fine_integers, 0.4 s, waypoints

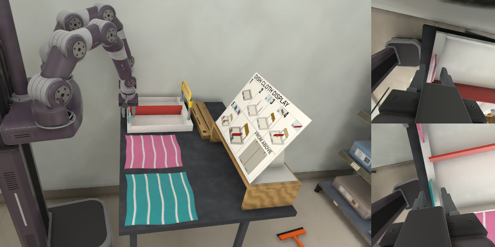R 370 129 65, 4 22 -97, 99 -17 0, 40. L 396 296 62, -2 -14 -99, 99 -16 0, 40. Base. Camera 164 -1082 767, 35 78 -52, 93 -35 9
36993,12874,6489,-22794,-19280,-2643,3988,39611,29637,6228,23201,19729,-1626,3988,0,0,0

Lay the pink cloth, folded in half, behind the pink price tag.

37074,12626,9259,-22760,-19194,-2485,3988,39672,29398,9056,23209,19729,-1570,3988,-13,-3,1
